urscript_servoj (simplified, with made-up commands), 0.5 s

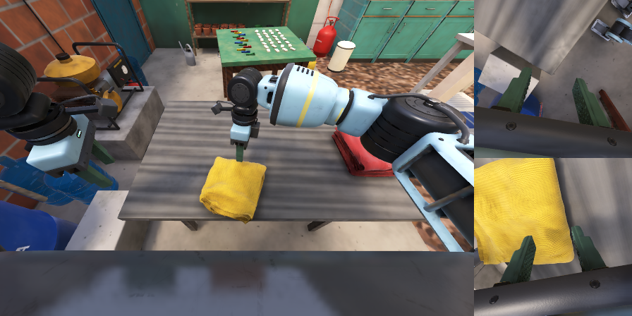R joints 112 12 -88 80 92 -91 -9, 513 -14 96, -14 3 -99, 96 -23 -14, 48. L joints 113 68 -70 131 99 -103 -5, 377 292 203, 0 0 -100, -94 -35 0, 54. Torso joints 390. Base. Head 0 54. Camera 193 0 503, 59 0 -81, 0 -100 0
right: servoj([1.9587, 0.2126, -1.5379, 1.3950, 1.6077, -1.5904, -0.1562])
right: rq_move(144)
left: servoj([1.9721, 1.1799, -1.2160, 2.2915, 1.7240, -1.7930, -0.0915])
left: rq_move(131)
set_torso([0.390])
set_base([0.000, 0.000, 0.0000])
set_head([0.0014, 0.9437])

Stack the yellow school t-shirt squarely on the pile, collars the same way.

right: servoj([1.9101, 0.2060, -1.5865, 1.3964, 1.5629, -1.5196, -0.1410])
left: servoj([2.0106, 1.1833, -1.2559, 2.2903, 1.7312, -1.7796, -0.0938])
set_head([0.0014, 0.9412])
